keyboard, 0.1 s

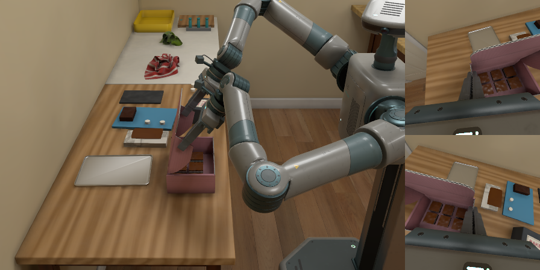R -65 702 1361, -60 80 -4, -10 -2 99, 3. L -65 702 1130, -60 80 5, 11 2 99, 3. Base. Camera 1708, 0 51 86, 100 1 0

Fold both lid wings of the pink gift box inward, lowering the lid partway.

R> d6 f5 s2 k1 e2 j1 L> d7 f5 w1 i1 q2 j1
